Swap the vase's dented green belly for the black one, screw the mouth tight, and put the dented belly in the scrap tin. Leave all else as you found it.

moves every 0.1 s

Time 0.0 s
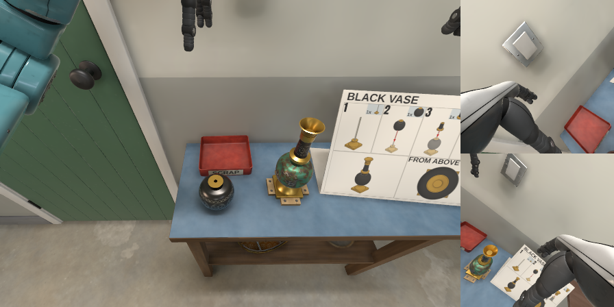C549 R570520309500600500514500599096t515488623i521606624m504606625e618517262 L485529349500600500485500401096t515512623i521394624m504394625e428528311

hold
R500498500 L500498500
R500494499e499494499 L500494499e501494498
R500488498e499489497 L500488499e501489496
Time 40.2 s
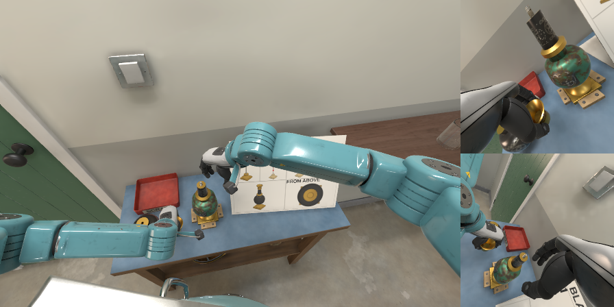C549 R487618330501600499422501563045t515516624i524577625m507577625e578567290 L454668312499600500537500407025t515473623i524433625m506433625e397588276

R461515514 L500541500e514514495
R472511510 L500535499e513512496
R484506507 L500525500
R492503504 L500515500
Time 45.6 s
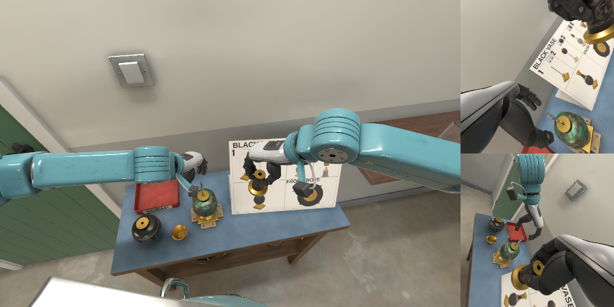C549 R521602319500600500422500562021t516528624i524565625m506563625e605558279 L474625333500600500464500407055t515488624i524418625m507418626e394566292

R545496484 L512527503499508500500
R534497488t503532487i497481493 L503542501
R519499494 L500547499e508518495
R506500498 L499543500
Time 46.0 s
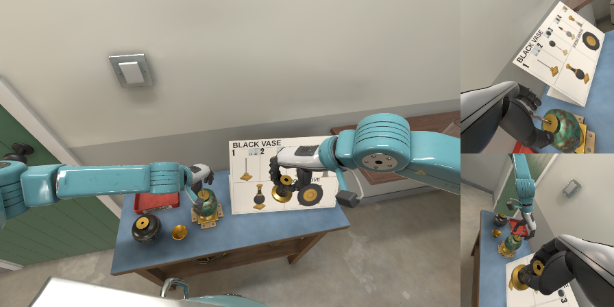C549 R533601315500600500422500562021t516528624i523565625m506563625e617555268 L476640334500600499460499408055t515488624i524418625m507418626e398573292

L499532500
L500521500t501497500i500503500m500504499
L500511499t501494500i500505500m500506499
Li500505500
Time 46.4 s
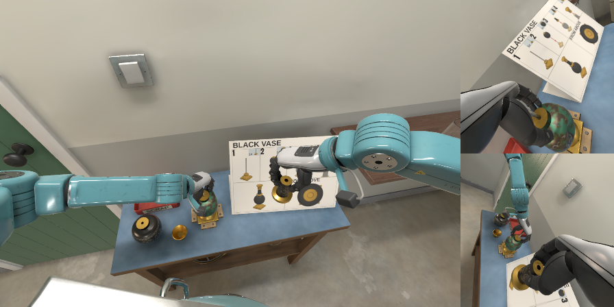C549 R533601315500600500422500562021t516528624i523565625m506563625e617555268 L476650334500600499460499408048t515485624i524421625m507422625e400577291

L500500500t500495500i500505500m500505500
Lt500496500i500505500m500504500
Lt500496500i500505500m500504500
Rt502532487 Lt500496500i500505500m500504500
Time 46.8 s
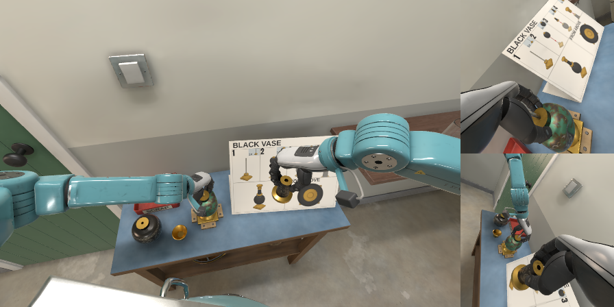C549 R533601315500600499422500562021t516528624i523565625m506563625e617555268 L476650334500600500460500408039t515481624i524427625m507427625e400577291

Lt500496500i500505500m500504500
Lt500496500i500505500m500499500
Lt500494499i500503499m500502499
Lt501480495i499509498m499509497
Lt503469490i498515496m499515495
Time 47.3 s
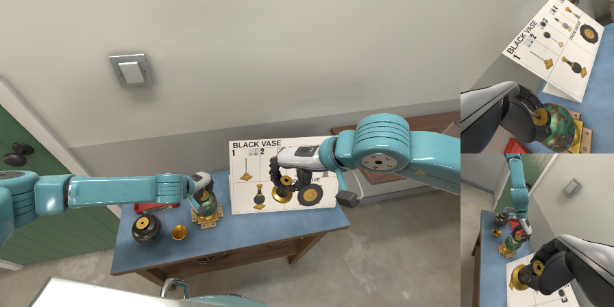C549 R533601315500600499422500562021t515528624i523565625m506563625e617555268 L476650334500600500460500408034t515478624i524430625m506428625e400577291

Lt502476493i498512497m500512497
Lt502475492i498513496m500513496
Lt502476493
hold
hold
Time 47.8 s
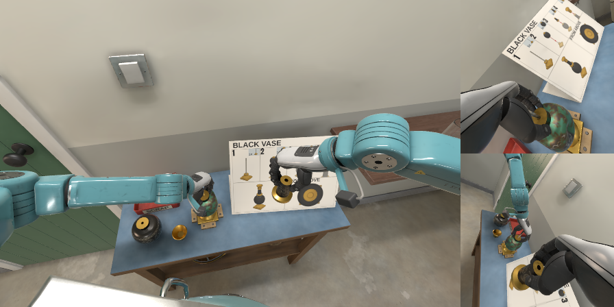C549 R533601315500600499422500562021t515528624i523565625m506563625e617555268 L476650334500600500460500408032t516477624i524431625m506429625e400577291

L500486500
L500472500
L500459501t502473492i498514497m500514496
L500451500t502472490m500514495e491477508
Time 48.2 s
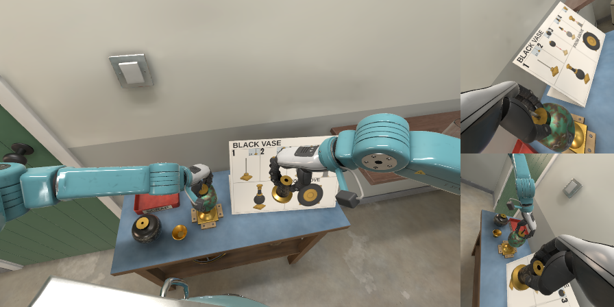C549 R533601315500600499422500562021t515528624i523565625m506563625e617555268 L476637334500600500460500408032t516477624i524431625m506429625e398573292

L500448500t502468489i498516496m500516495e491475508
L500447500t503465487i498518494m500518493e493476508
Rt502532487i498480493m500485494 L500447500500500500500e493477507
L499448501e496477507
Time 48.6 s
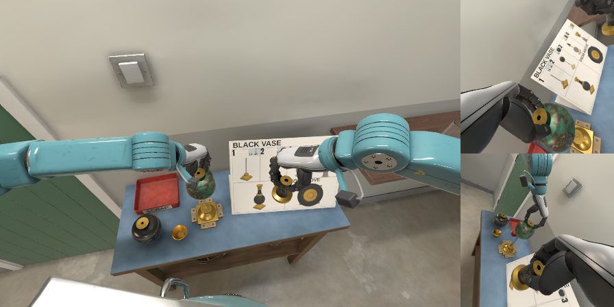C549 R533601315500600499422500562021t514528624i525564625m506564625e617555268 L476615334500600500460500408030t516476624i524432625m506429625e394563295

L496450502e496475506
L490455504500499500500
L476478509500496500500i497514496
L463502514500494500500
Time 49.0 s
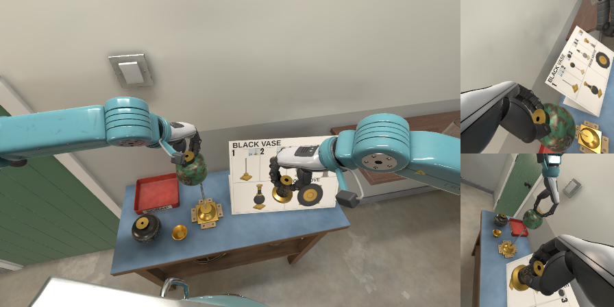C549 R533601315500600499422500562020t512528624i526563625m507564626e617555268 L469601337500600500463500407029t516475624i524434625m506429625e390554294

Rt506532487i495482493m499483492 L456517516500494500500
L455520516500494500500
L456521516500494501500
L456521516500494501500
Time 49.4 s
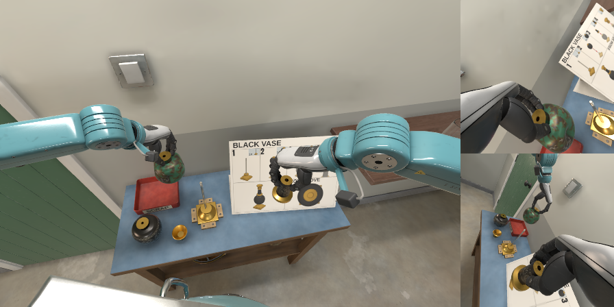C549 R533601315500600499422500562021t513528624i524564625m506564625e617555268 L450610344500600500472500404029t516475624i524434625m506429625e381553284

L456521516500494500500
L456521516500493500500
Rt507533487m499484493 L457521516500493500500
L459524515500494500500
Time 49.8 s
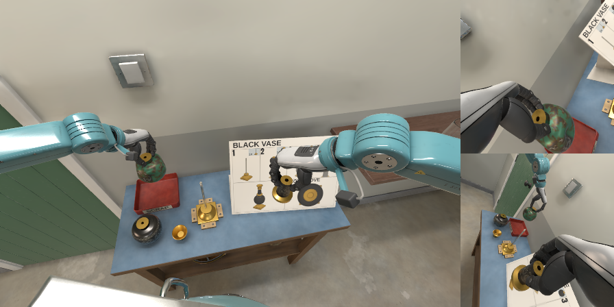C549 R533601315500600500422500562021t514528624i524564625m506563625e617555268 L431620350500600500481500402029t516475624i524434625m506429625e376552277

L468532512501496500500e499503497
L480541507501497500500
L492546503
L498546500
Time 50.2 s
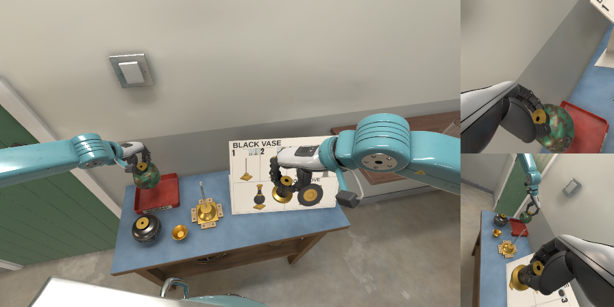C549 R533601315500600499422500562021t516528624i524564625m505563625e617555268 L423635353500600500485500401029t516475624i524434625m506429625e377557277

L501538500
L501527500
L501514500
hold
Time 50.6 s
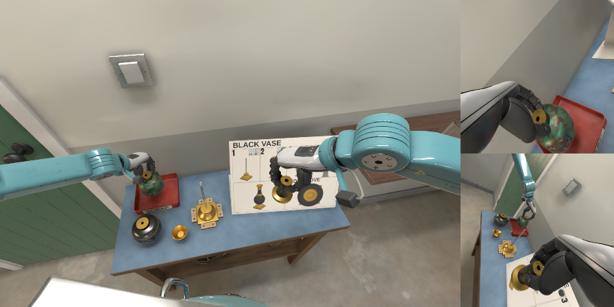C549 R533601315500600499422500562021t516528624i524564625m505563625e617555268 L423648353500600500485500401029t516475624i524434625m506429625e381563279

Rt503533486m500486493 L500499500
hold
hold
hold
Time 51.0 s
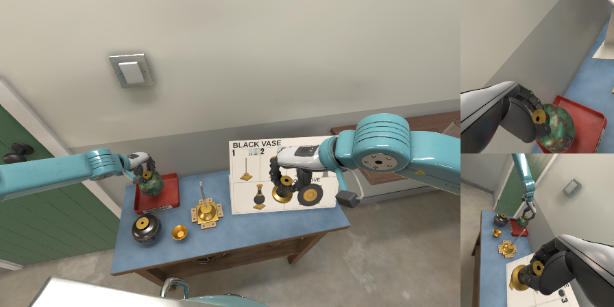C549 R533601315500600499422500562021t516528624i524564625m505563625e617555268 L423648353500600500485500401029t516475624i524434625m506429625e381563279

L501509500
L502519501t501466487m500519492
L503524501499500500500
L502523501
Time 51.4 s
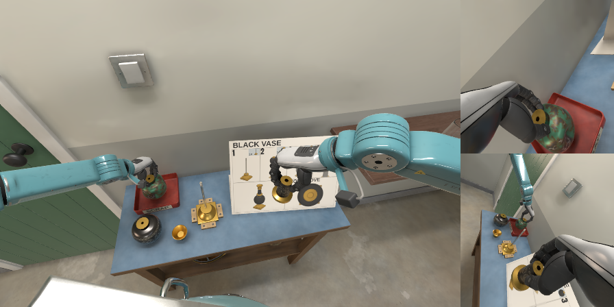C549 R533601315500600499422500562021t516528624i524564625m505563625e617555268 L424656354500600499485500401029t514475624i524434625m507429625e383567280

L501519500
L501513500t502474492i498510497m499515495
L500507500t501491498i499503499m500505498
Lt501500500i500499500m500499500
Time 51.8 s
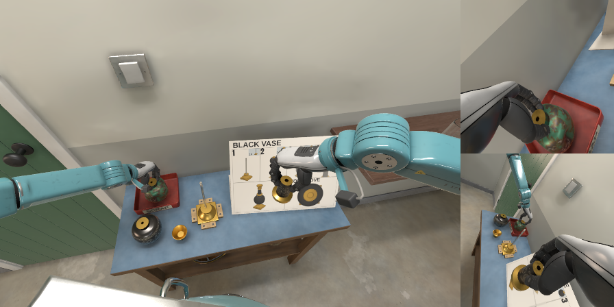C549 R533601315500600500422500562021t516528624i524564625m505563625e617555268 L424661354500600500485500401031t514476624i524433625m506428625e386571281

Lt500501500i500499500
Lt500502500i500498500m500499500
Lt500502500i500498500m500498500
Lt500506500i500494500m500495500
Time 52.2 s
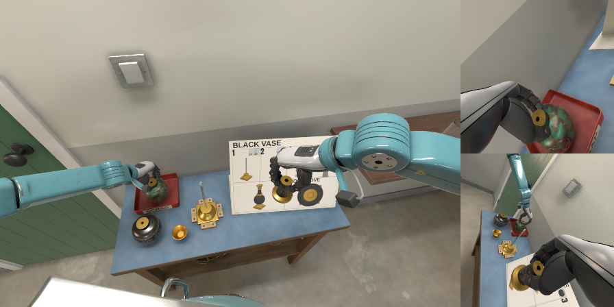C549 R533601315500600499422500562021t516528624i524564625m505563625e617555268 L424661354500600500485500401035t514479624i524431625m506426625e386571281

Rt502533486i497481492m500486494 Lt501509500i500491500m500492500
Lt501506500i500491500m500495500
Lt501502500i500495500m500499500
Li500499500m500502500
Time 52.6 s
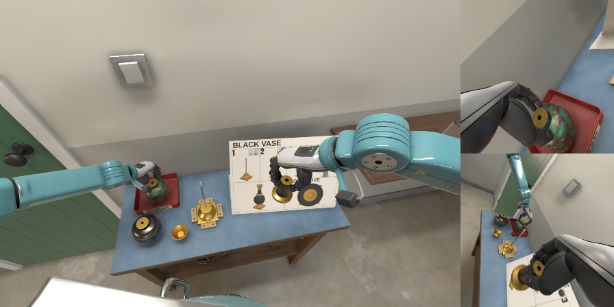C549 R533601315500600499422500562020t514528624i524564625m505563626e617555268 L424661354500600500485500401050t515486624i524421625m506420626e386571281

Lt500499500
hold
hold
L500489500
L501479498500499500500t500503500i500497500m500497500e491486499
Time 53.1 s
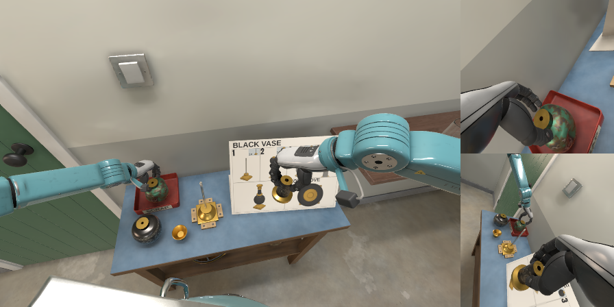C549 R533601315500600499422500562020t514528624i524564625m505563626e617555268 L424660354500600500485500401048t515485624i524422625m506422626e385570281

Re501496500 L501473487500492500500t500504500i500496500m500496500e485484491
L501473472500484500500e483488483
L501487455500475500500e486497480
L502502445500469500500
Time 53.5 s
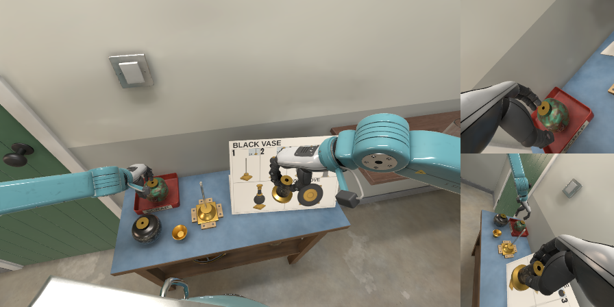C549 R533601315500600499422500562020t514528624i524564625m505563626e617554269 L425651339500600500513500401055t515488624i524418625m506418626e379565275

L502509442500466500500
L501509445500467500500
L501508455499474500500
L501506468499482501500
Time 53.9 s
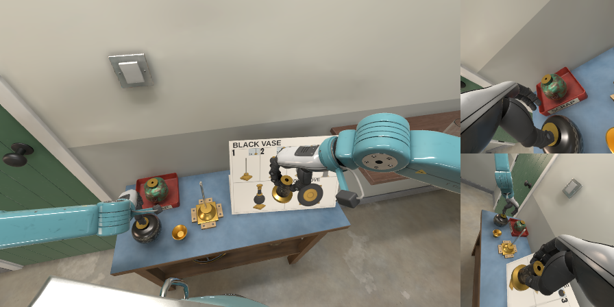C549 R533601315500600500422500562020t514528624i524564625m505563626e617554269 L425653318501600500553500415056t515488624i524418625m506418626e379571269

L501504481499489501500
L501503491499494500500
hold
hold
L500500500
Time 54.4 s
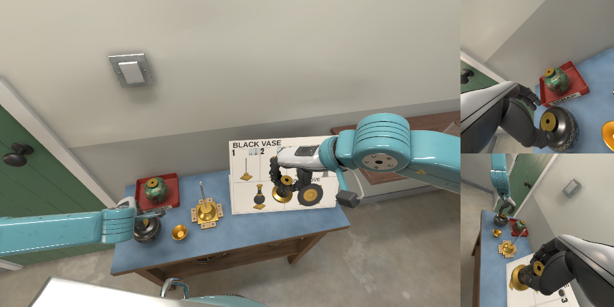C549 R533601315500600500422500562020t514528624i524564625m505563626e617554268 L426654315500600500559500420056t515488624i524418625m506418626e380574268

hold
hold
L499509500
Rt505533486i496480492 L499517500501500500500
L499520500
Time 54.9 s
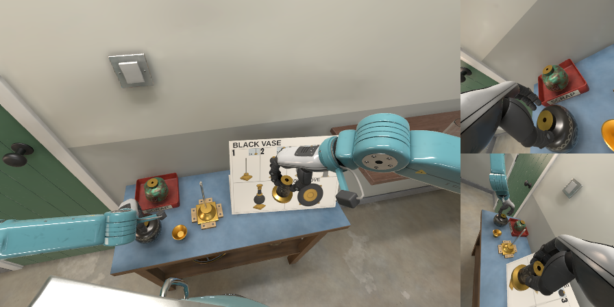C549 R533601315500600499422500562021t515528624i523564625m505563626e617554268 L425659315500600500559500420056t515488624i524418625m506418625e381575268

L500517499
L500510500
hold
L500500500
Lt500496500i500503500m500503500
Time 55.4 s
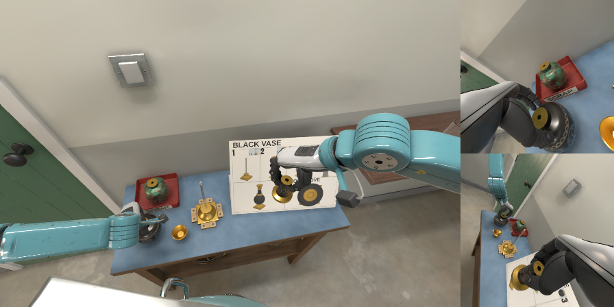C549 R533601315500600500422500562021t515528624i522564625m505563626e617554268 L425663315500600500559500420056t515488624i524418625m506418626e383578267

Lt500494500i500505500m500505500
Li500505500m500505500
Lt500495500i500505500m500505500
Lt500496500i500505500m500505500
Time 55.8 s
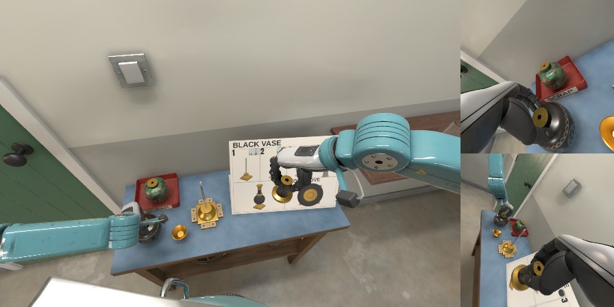C549 R533601315500600499422500562021t515528624i522564625m505563626e617554268 L425663315500600500559500420043t515482624i524424625m506424626e383578267

Lt500496500i500505500m500505500
Rt503533486i499480492 Lt500496500i500504500m500505500
Lt500496500i500504500m500505500
Lt500496500i500504500m500501500
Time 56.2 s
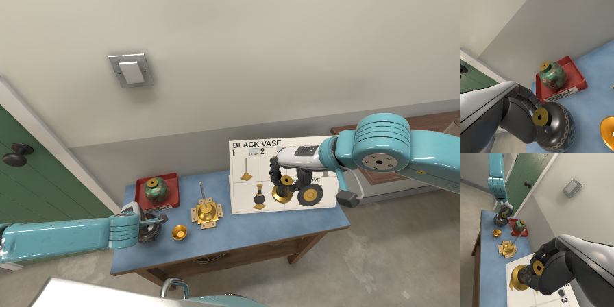C549 R533601315500600499422500562020t515528624i525564625m505563626e617554268 L425663315500600500559500420035t515479625i524429625m506428626e383578267

Lt500501500i500504500
Lt500493499i499502500m500505499
Lt501479495i499508498m500512496
Lt502473492i498511497m499514495
hold
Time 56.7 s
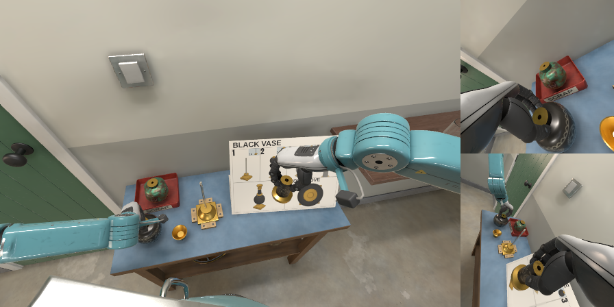C549 R533601315500600499422500562020t515528624i525563625m505563626e617554268 L425663315500600500559500420032t515477624i524430625m506430625e383578267

Lt502474492i498513497m499515495
Lt502474492m500515495
Lt502473491i499514496
Lt502472491m500515495
Lt502471491i498514496
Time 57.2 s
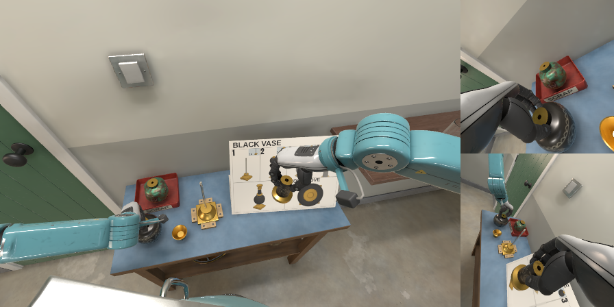C549 R533601315500600500422500562020t515528624i525563625m505563626e617554268 L425663315500600500559500420031t515476624i524431625m506430625e383578267

L500499500t502470490m500516494
L500491500i498515496e497493503
L501479500500501500500
Ri495480492 L506466502500503500500t503466487i498516495m500518493
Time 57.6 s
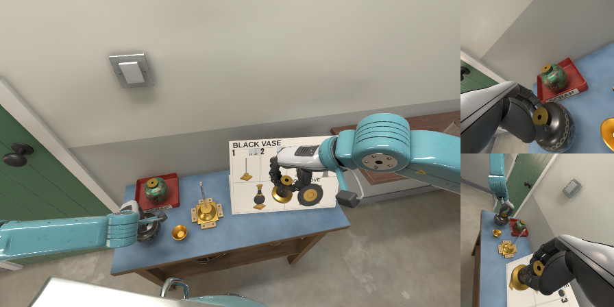C549 R533601315500600500422500562020t515528624i525563625m505563626e617554268 L425659314500600500559500419031t515476624i525431625m506430625e381575268

L511457504500507501500t504465487i497517495m500519493
L521456508500512500500
L529459511500517500500
L533461513500520500500
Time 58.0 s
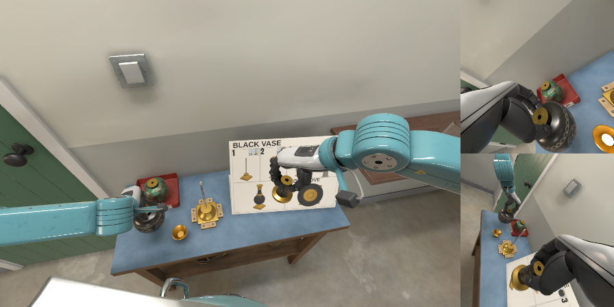C549 R533601315500600499422500562021t515528624i523564625m505563626e617554268 L434641318500600500545500410031t515476624i525431625m507430626e379570271

L534462512500520500500e505492517
L534462512500520500500
L534462512500520500500
L535462513500520500500
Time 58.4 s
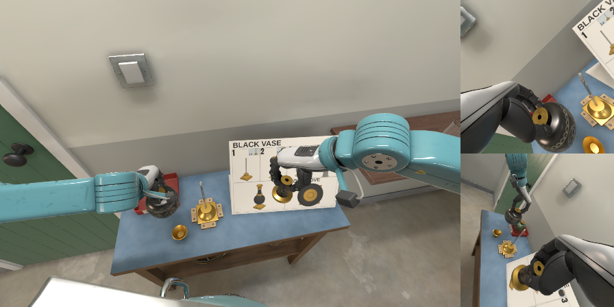C549 R533601315500600499422500562021t515528624i523564625m505563626e617554268 L448625323500600500516500401031t515476624i525431625m507430626e382567278

L535462513500520500500
L534462512500521500500
L534462512500521500500
L534462513500520500500
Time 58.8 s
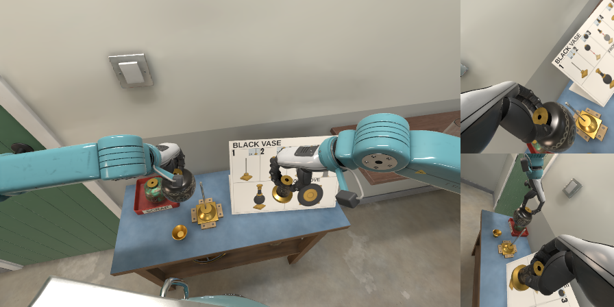C549 R533601315500600500422500562021t515528624i523564625m505563626e617554268 L463608328499600500485500401031t515476624i525431625m507430626e388565288

L533464513500519500500e517486524
L528477510500516499500t505465486
L521492507500512499500
L511505504500507500500
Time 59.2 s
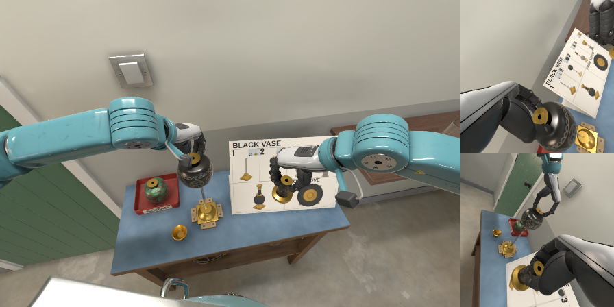C549 R533602315500600499422500562021t515528624i523564625m505563626e617554268 L475599333500600500462500408031t516476624i525431625m507430626e394562295

L504510502
L500509500
hold
L499501500
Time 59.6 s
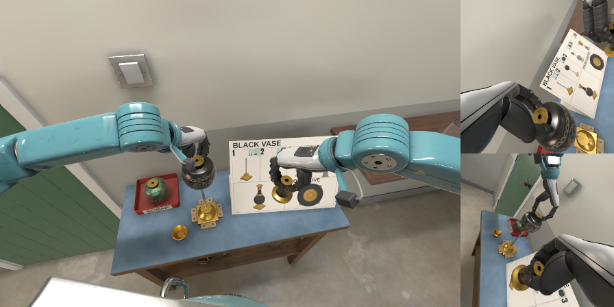C549 R533602315500600499422500562021t515528624i523564625m505563626e617554268 L477602334499600500459500409031t516476624i525431625m507430626e395563295

hold
hold
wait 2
L500502500
L499505501
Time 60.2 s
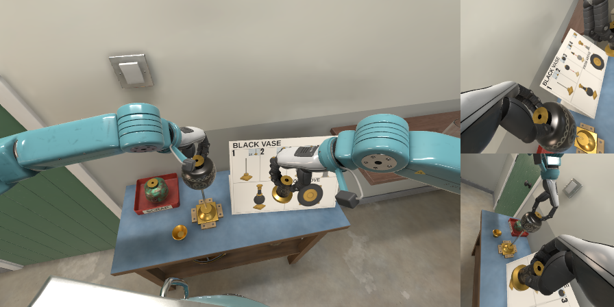C549 R533602315500600499422500562021t515528624i523564625m505563626e617554268 L476603334499600500460500409031t516476624i525431625m507430626e395563295

L499506501
L500506501
L501506500
L500505499
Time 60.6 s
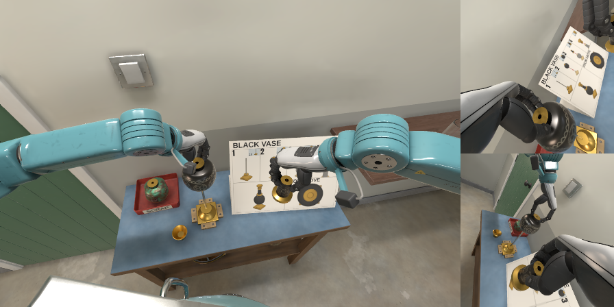C549 R533602315500600499422500562021t515528624i523564625m505563626e617554268 L476606334499600500460500409031t516476624i525431625m507430626e395565294

L500503500
hold
hold
Rt502533486i498480492m501486493
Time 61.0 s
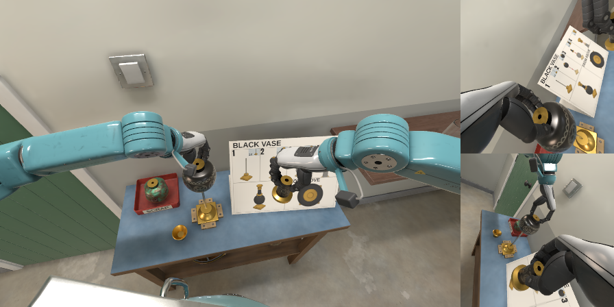C549 R533602315500600499422500562021t515528624i523564625m505563626e617554268 L476607334499600500460500409031t516476624i525431625m507430626e395565294

L500501499
L500510499
L500522500
L500530500
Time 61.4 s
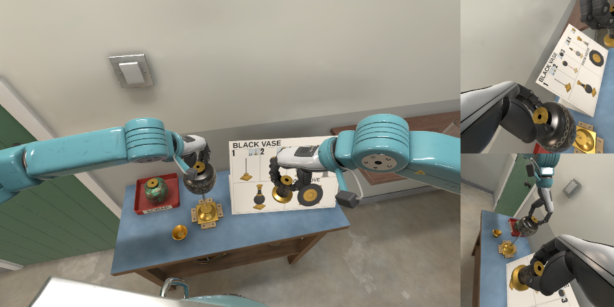C549 R533602315500600500422500562021t512528624i524564625m507564626e617554268 L476612334499600500460500409031t516476624i525431625m507430626e395567293

L500533500
Rt506532486 L500535500
L501536499e502512494
L501535499e503512495
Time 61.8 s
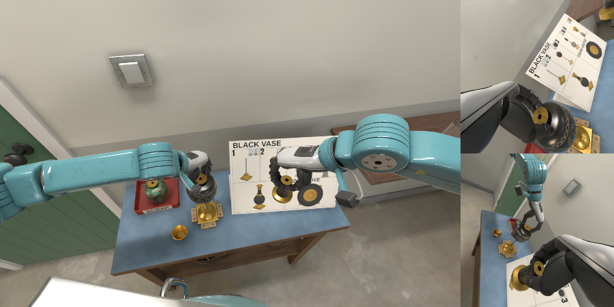C549 R533602315500600499422500562021t512528624i524564625m507564626e617554268 L476625334499600500460500409031t516476624i525431625m507430626e396573290

L500535500e504513494
L500535500e505514494
Rt506533487 L501533500t503466487i497518494e506513494
L501527500e505511495
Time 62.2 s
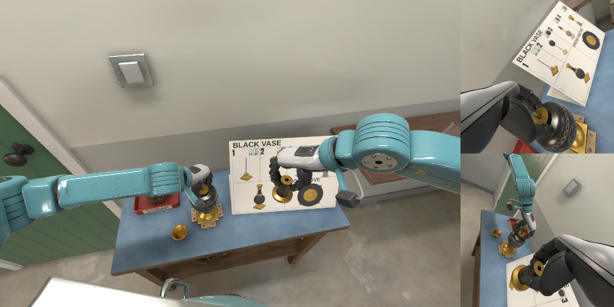C549 R533601315500600499422500562021t513528624i524564625m507564626e617554268 L476642334499600500460500409031t516476624i525431625m507430626e398579288

L501520500e504508496
L501515500e503506497
L500512499t502473491i497513496m499514495e502504498
Lt501490498i499505499m500505499
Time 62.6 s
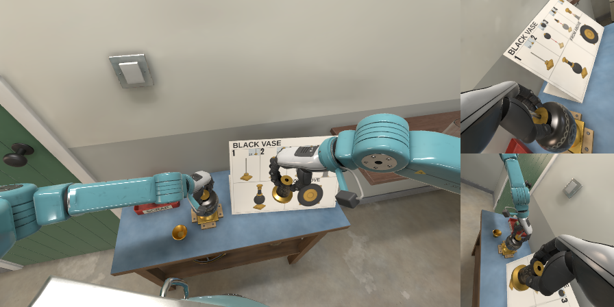C549 R533601315500600500422500562021t513528624i524564625m507564625e617554268 L476650334499600500460500409031t516476624i525431625m506430626e400582286

Rt507533486m499485494 L500501500t500501500i500499500m500499500
Lt500501500
Lt500501500i500498500m500498500
Lt500501500i500498500m500498500
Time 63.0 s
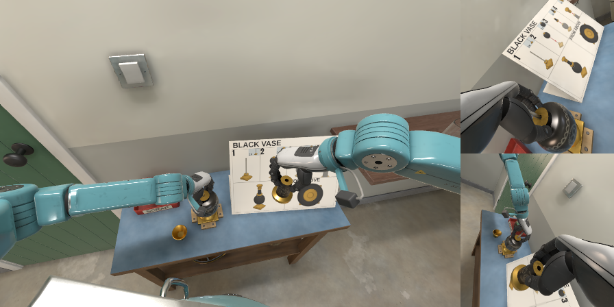C549 R533601315500600499422500562021t516528624i524564625m506563626e617554268 L476650334499600500460500409036t516479625i525429625m506428626e400582286

Lt500505500i500494500m500495500
L500500500t500508499i500492500m500492499
Lt500506500i499495500m500495499
Lt500502500
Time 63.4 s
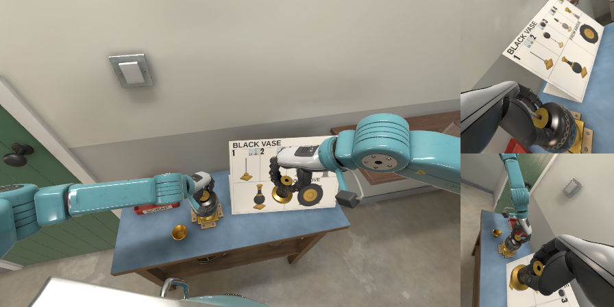C549 R533601315500600500422500562021t516528624i524564625m506563626e617554268 L476650334499600500460500409047t516485624i525423625m506422626e400582286

hold
hold
L500489500
L500476500t499499500
L499463500
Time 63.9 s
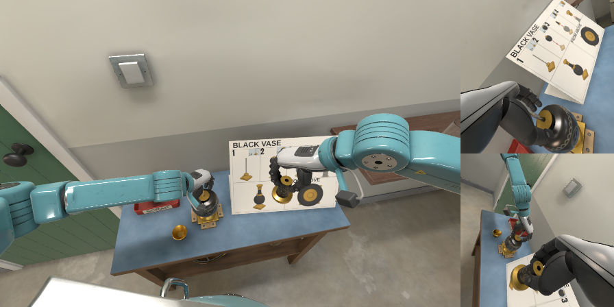C549 R533601315500600499422500562021t516528624i524564625m506563626e617554268 L476647334499600501460500409049t516485624i524422625m506421625e399580287

R498500501 L499456500
R488500505 L500452500
R475501509 L497455500500499500500t500503500i500497500m500498500
R461502513 L488476498499493500500t500509500i500491500m500492500e491487501
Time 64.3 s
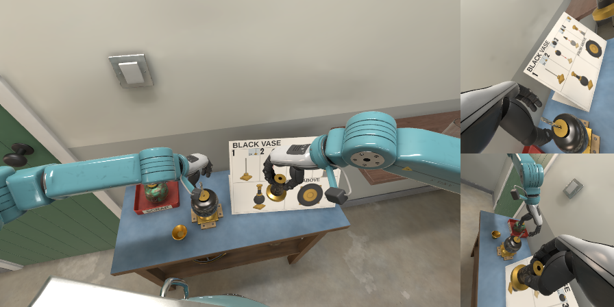C549 R527602317500600499422500562021t516528624i524564625m506563626e613555273 L476626334500600501460501408049t515485624i524422625m506421625e395573290

R452503516 L478501496499487500500t500509500i500491500m500491500
R448503518 L473524494500483499500
R446502518t503533486 L471540492500480499500
R446502518 L472548488500479500500i500499500
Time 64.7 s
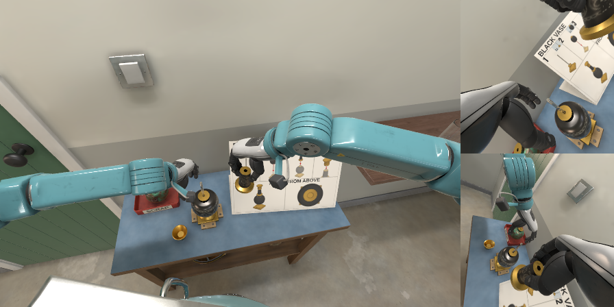C549 R506603324500600499422501562021t516528624i524564625m506563626e594558287 L465634331500600500483500401066t515493624i524413625m506412625e391575284

R446503519 L476549483500479500500
R447503519 L481549478500479500500e504521482
R449504518 L485548474500479500500e508523484
R460511514 L490544472500481500500
